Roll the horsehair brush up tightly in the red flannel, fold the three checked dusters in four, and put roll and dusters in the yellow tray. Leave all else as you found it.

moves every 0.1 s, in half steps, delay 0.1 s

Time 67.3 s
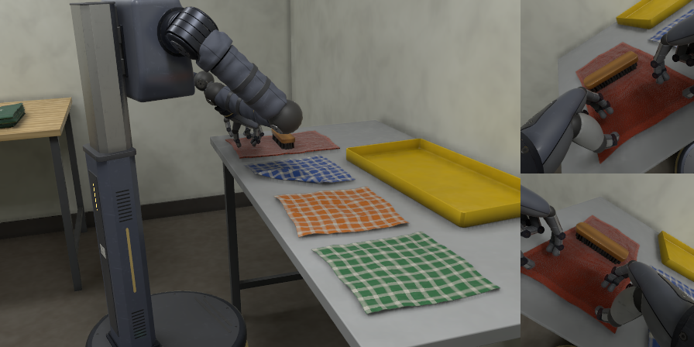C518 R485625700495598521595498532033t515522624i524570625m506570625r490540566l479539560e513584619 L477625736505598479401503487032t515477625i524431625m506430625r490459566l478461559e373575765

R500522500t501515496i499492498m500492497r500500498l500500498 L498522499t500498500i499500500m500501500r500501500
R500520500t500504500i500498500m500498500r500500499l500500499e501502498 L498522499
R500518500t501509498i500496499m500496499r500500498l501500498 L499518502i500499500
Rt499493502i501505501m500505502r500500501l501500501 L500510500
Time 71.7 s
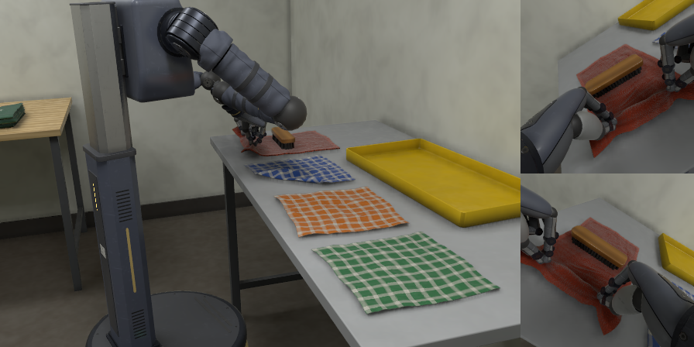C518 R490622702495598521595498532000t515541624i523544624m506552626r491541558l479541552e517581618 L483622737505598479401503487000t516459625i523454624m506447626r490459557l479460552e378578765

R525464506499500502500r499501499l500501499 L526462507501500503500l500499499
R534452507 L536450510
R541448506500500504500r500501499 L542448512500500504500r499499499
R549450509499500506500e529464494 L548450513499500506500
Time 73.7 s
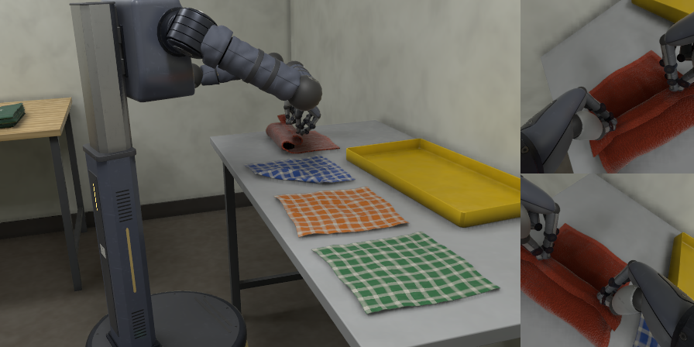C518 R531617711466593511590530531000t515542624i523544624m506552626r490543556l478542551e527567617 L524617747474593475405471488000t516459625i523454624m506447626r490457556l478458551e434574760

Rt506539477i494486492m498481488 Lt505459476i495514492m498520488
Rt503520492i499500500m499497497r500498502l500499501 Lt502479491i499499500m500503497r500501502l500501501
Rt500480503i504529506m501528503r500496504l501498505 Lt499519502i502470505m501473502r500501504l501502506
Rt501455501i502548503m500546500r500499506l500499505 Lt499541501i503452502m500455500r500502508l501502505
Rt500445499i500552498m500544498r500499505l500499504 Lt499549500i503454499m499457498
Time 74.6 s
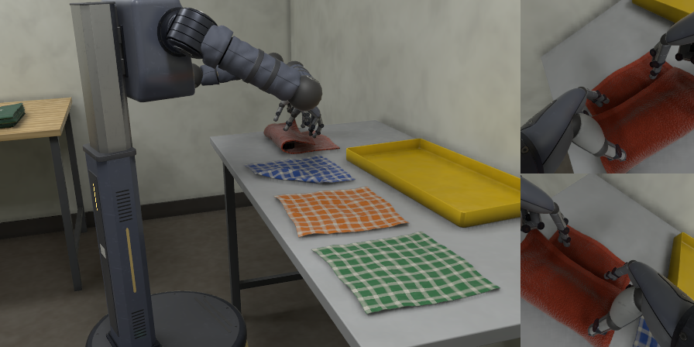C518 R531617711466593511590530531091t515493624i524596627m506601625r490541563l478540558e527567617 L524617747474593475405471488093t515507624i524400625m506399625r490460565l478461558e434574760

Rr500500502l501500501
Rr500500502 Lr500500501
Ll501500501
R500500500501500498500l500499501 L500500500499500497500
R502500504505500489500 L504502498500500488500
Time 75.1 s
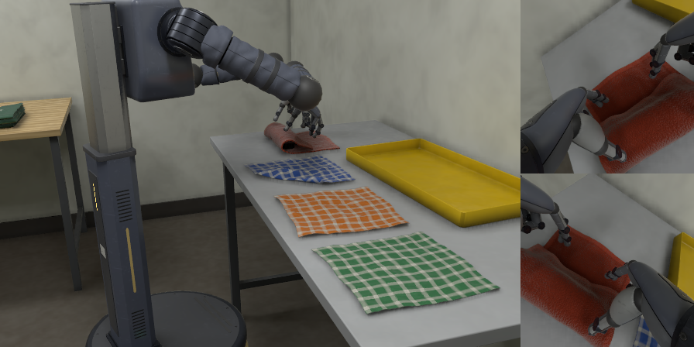C518 R531617711466593511590530531090t515493625i523596627m506601625r490540566l479540559e527568617 L524617747475593475405471488093t515507624i524399625m506399625r490460566l479461560e434574760

R509502508507500481500 L511502497503500480500
R521500511507500476500 L525498501503500476500
R534498509509500475500 L536496506502500473500
R541498509509500475500 L541498509503500472500
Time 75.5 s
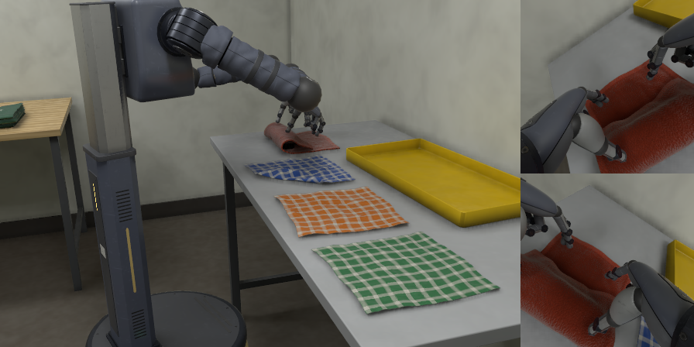C518 R535617713480597516594515532090t515493625i523596627m506601625r490540566l478539559e526568616 L529617748489597476402486488093t515507624i524399625m506399625r490460566l479461560e431577760

R541500509509500477500 L541500509503500476500
R541500509506500487500e504492500 L540500508502500485500
R532496508501500494500 L531496507
R499490502501502494500 L500492500501500494500
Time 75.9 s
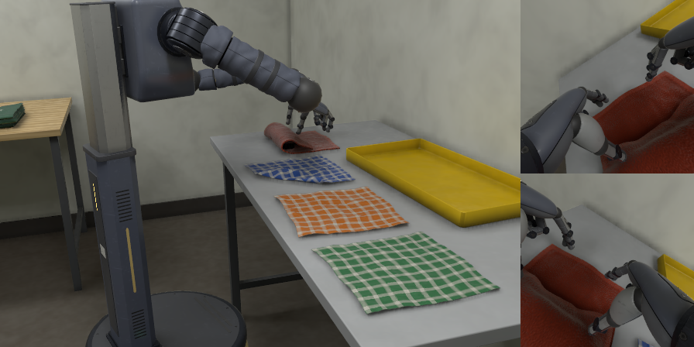C518 R545617715493598520595501532090t515493625i523596627m506601625r490540566l478539559e527567616 L538617750503598478401500488093t515507624i524399625m506399625r490460566l479461560e434577758

R461488495502502492500 L464488490502502492500
R436482489503502488500 L438484483503502488500
R426480487502504485500 L428480479502502485500
R426482487503504483500e490516505 L425482480502504485500
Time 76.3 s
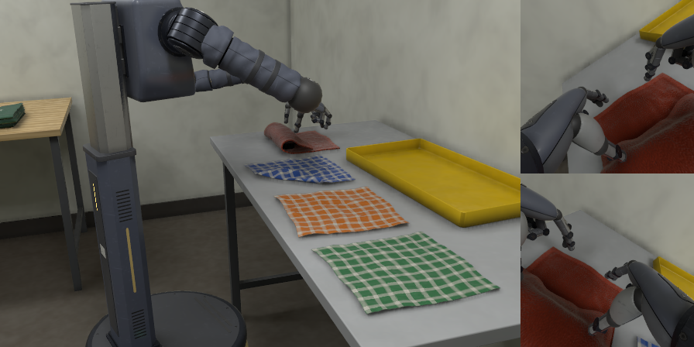C518 R536614714500598522595493531090t515493625i523596627m506601625r490540566l478539559e525570615 L530614747510597480401508489093t515507624i524399625m506399625r490460566l479461560e420581761

R430490488504504486500e489516510 L430488480502504485500
R441510489502502489500e485520509 L441510482502504489500
R453528492e481524507 L455528486
R470536496499500497500e485520502 L473536495
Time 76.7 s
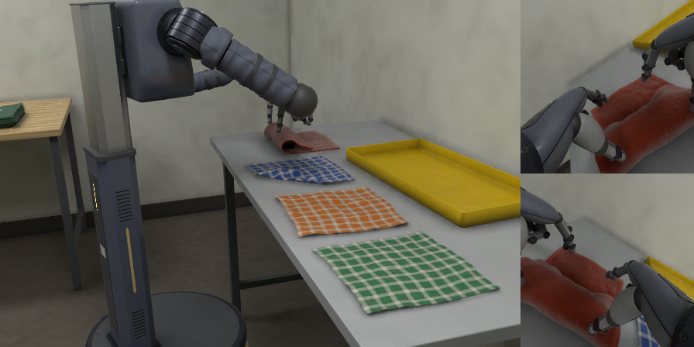C518 R521615712510597524594483528090t515493625i523596627m506601625r490540566l478539559e522575617 L515615743519596482402518492093t515507624i524399625m506399625r490460566l479461560e404584762

R486534496 L488534497500500500500
R497520498 L496520500
hold
L500500500
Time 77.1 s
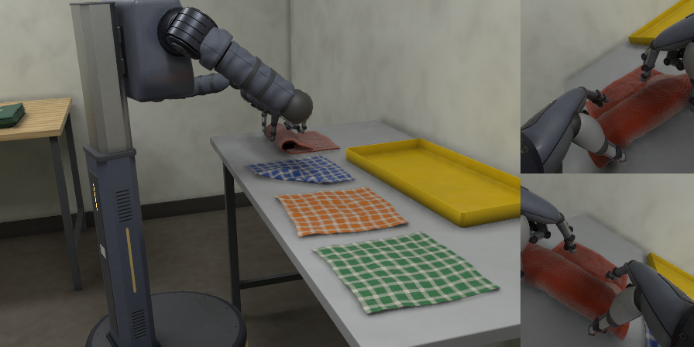C518 R520619711511596524594482528090t515493625i523596627m506601625r490540566l478539559e520577617 L513619743519596482402518492093t515507624i524399625m506399625r490460566l479461560e401585761

hold
R502502501t500504500i500504498m500495500 Lt500495500i500506500m500505500
R508508502500500504500t500511500i500497498m500488500 L508508502500500504500t500488500i500513500m500512500
R515514502499500509500m500488500 L515516502498500508500i500512500m500512500
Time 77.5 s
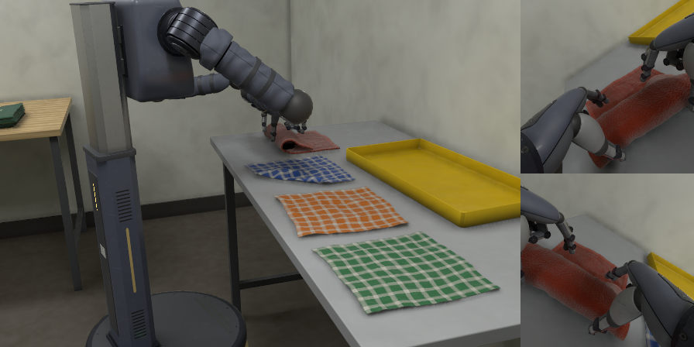C518 R520620711510597524594484528082t515498625i523596627m506595625r490540566l478539559e520577617 L514620743518597482402516492081t515501625i524406625m506405625r490460566l479461560e403585761

R518518502498500511500t500509499i500496498m500488500 L518518502498500511500t500490500i500512500m500512500
R515516502498500511500t500509499i501493499m500488500 L515516502498500511500t500489500i500513500m500512500
R509510501t500511500i500489500m500488500 L508508502t500489500i500512500m500512500
Rt500512500i500488500m500488500 Lt500490500i500512500m500512500
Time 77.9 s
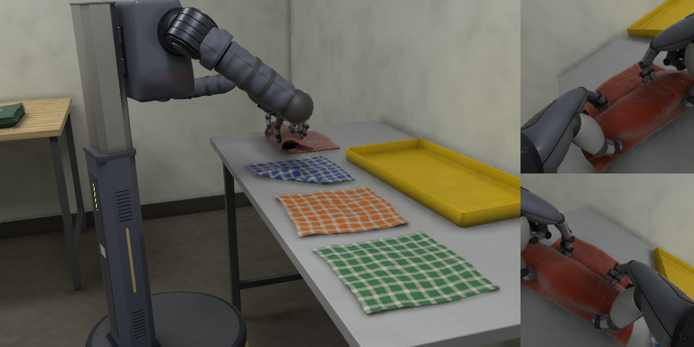C518 R523623712503597523595490528057t515510624i524584625m506579625r490540566l478539559e521576616 L517623743511597480401510491055t516491625i524420626m506422625r490460566l479461560e408585761

Rt500512500i500488500m500490500 Lt500501500i500501500m500501500
Rt500499500i500488500m500499500 Lt500491499i499505499m500503499r500500498l500500499
Rt500504500i500498500m500497499 Lt500481498i499509499m500507498r500500497l500500497
Rt500514499i499495499m500493498r500500498l501500498 Lt501476496i499512498m500510497
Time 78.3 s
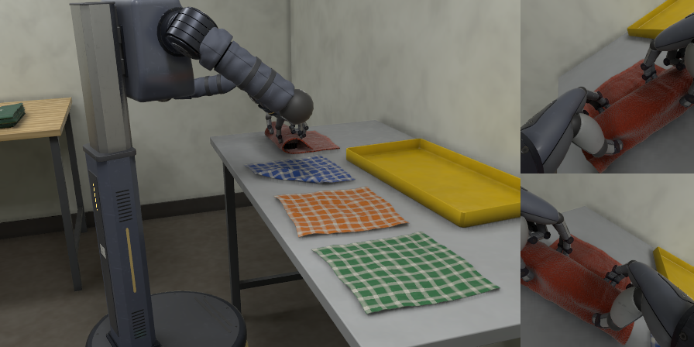C518 R523623712503597523595490528055t515508625i524578626m506577626r490540566l478539559e521576616 L517623743512597480401510491054t516491625i524421625m506423625r490460565l479461559e408585761

Rt501524497i499492498m500489497r500500497 L500500500t501476496i499513498r500500497l501500497
Rt501525497i499490499m499488497l501500497 Lm500510497r500500497l501499498
Ri499489499r500500497 Lt501476497i498514498m500511498l501499498
Rt501525497m499487497r500500497l501500497 Lr500500497l500500498
Ri499489498r500500497 Ll500500498
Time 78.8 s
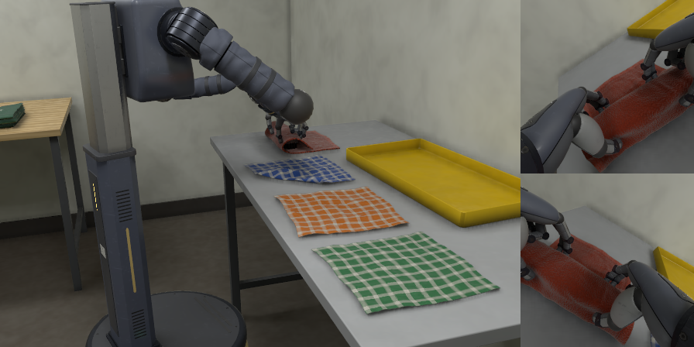C518 R523623712503597523595490528053t515510624i524579626m506577626r490540562l479539556e521576616 L517623743512597480401510491053t516490624i524422625m506424625r490460561l479460555e408585761

Rt501525496r500500497l500500498 Lt501475496r500500497l500500498
Rr500500497l500500498 Lr500499497l500499498
R498498499500500504500 L497498501500500504500l500499498
R489496498497500517500r500501498l500501498 L489494498497500517500
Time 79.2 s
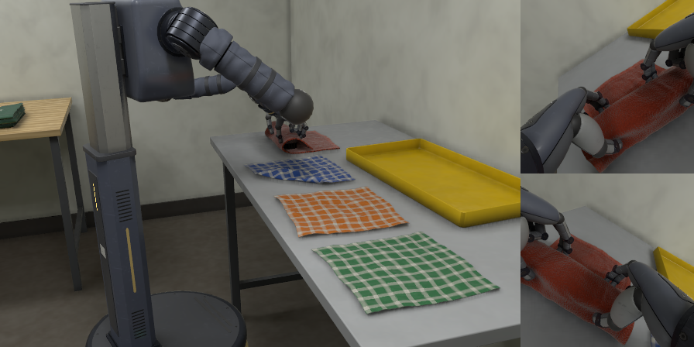C518 R523623712503597523595491529053t515510624i524579625m506577626r491540559l479539553e521576616 L517623743511597480401510491052t516490624i524422625m507424625r490459558l479459552e408585761

R482492496493500531500 L482492496495500532500r499499499l500499499
R480490495491500541500e512486500 L479490496493500542500
R482490496491500549500r499501499l500501499 L479490496491500549500r500499499
R482492496491500553500 L479492496489500552500r500498499
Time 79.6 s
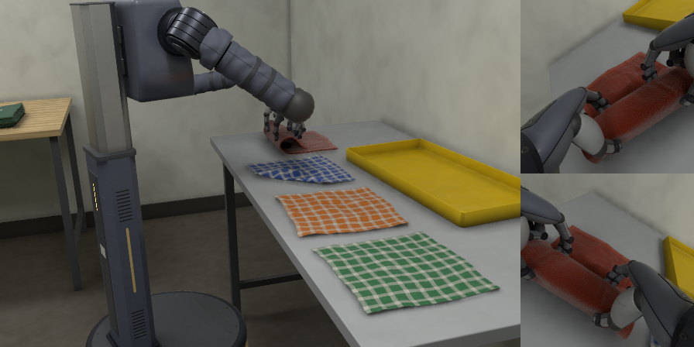C518 R518622711478596518594516528053t515510624i524579625m506577626r491541557l479540552e522574616 L512621742487596476402484491052t516490624i524422625m507424625r490458557l478458551e417580763

R477494495490500555500r499501499 L479496496490500555500
R477500495490500555500r500501499l500501500 L477500495489500556500
R477508495490500555500r500502499 L477506495489500556500
R477512495489500552500 L477512495491500553500
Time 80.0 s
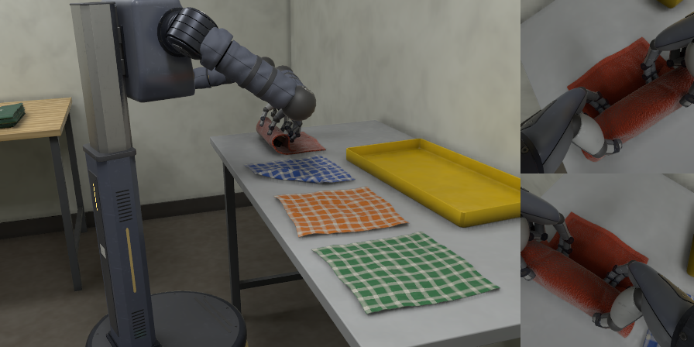C518 R511621710437577510577559525053t515510624i524579625m506577626r490542556l478542551e522575617 L505621741445577467420441494052t516490624i524422625m507424625r490457556l478458551e432575761

R478514494490500550500 L480514495491502549500
R480514495492500544500 L482512496493502542500
R483512497492500535500 L483510497492500535500
R489506498496500518500 L489506498497500520500i499514498
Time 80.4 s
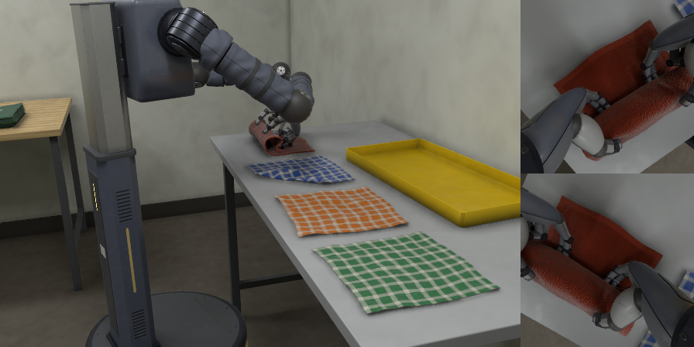C518 R506623709417555506555581521053t515510624i524578625m506576626r490543556l478542551e519577620 L500622740425555464441419499052t516490624i524422625m507424625r490457556l478458551e443571755

R494506499499500506500i499489499
L497504501500500500500
hold
Rt501526496
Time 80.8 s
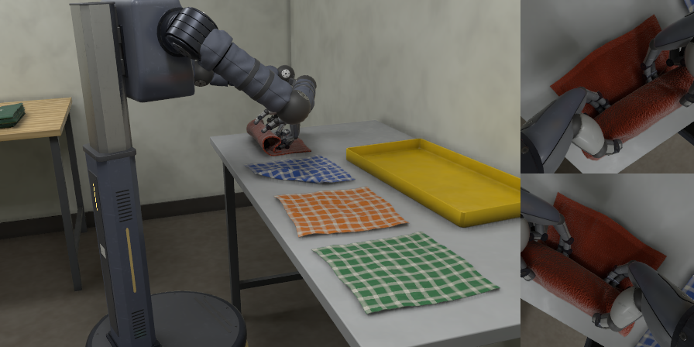C518 R506622708414551506551584520053t515509624i523578625m506575625r490543556l478542551e519577621 L499622740422551463445416500052t516490624i524423625m507424625r490457556l478458551e444571755

R500504500500500493500 L500504500501500494500i499513498
R507498500506500464500t501517499i500496500m500496499r500499502l500499501 L508498502507500466500t500483499i499506500m499503499r500501502l500501501
R515492502511500436500t500503500i500506500m501508500r500498505l501499503e517484473 L517492503512500439500t500497500i500494500m499492500r500502506l501501503e412524544
R517492503511500444500t500494500i500512500m501514500r500496507l501498507e514484481 L517490503510500442500t499506500i500487500m500486500r500501506l501502507
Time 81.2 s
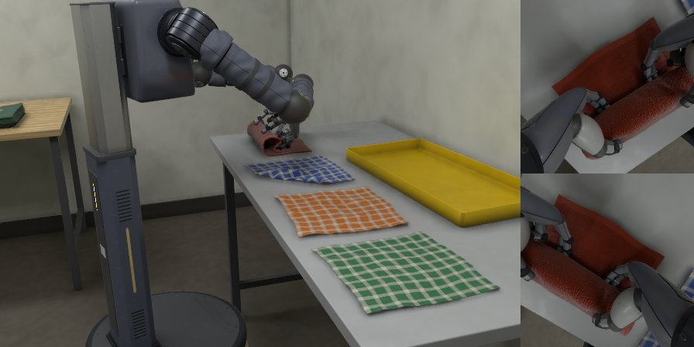C518 R507623709425565507565572523054t516509624i524579626m506577626r490543557l478541552e521576618 L501623740432565465432427497053t516490624i524422626m506423625r490457557l478459552e435574760

R518496504507500466500t499493500i500512499m500514499r500498507l500499504e508490491 L518494504506500464500t499508500i500487499m500486500r500501504l500501504
R521502504504500486500t499492500 L523502505503498480500t499508500r500500502
R524502503i500503500m500503500r500501503l500500502 L524502503t500505500i500497500m500497500r500500502l500500502
R522500502 L521500504500500500500r500500502
